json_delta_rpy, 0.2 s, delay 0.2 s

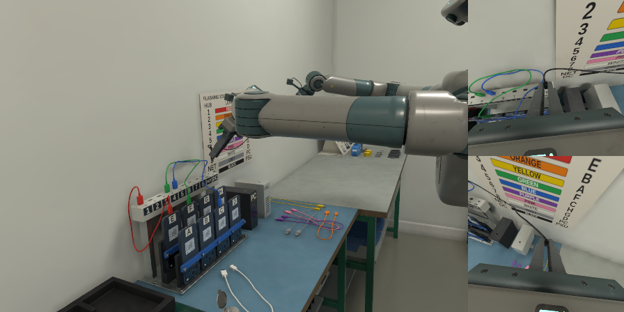R 735 -410 355, 63 13 -76, 21 -98 0, 10. L 828 -51 316, 66 0 -75, 0 -100 0, 10. Base. Camera 153 966 566, 49 -84 -21, -87 -49 -5

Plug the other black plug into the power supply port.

{"right": {"position": {"x": -0.1, "y": -0.3, "z": -1.3}, "grip": 0.01}, "left": {"position": {"x": 1.5, "y": -0.7, "z": -4.9}, "grip": 0.00}}
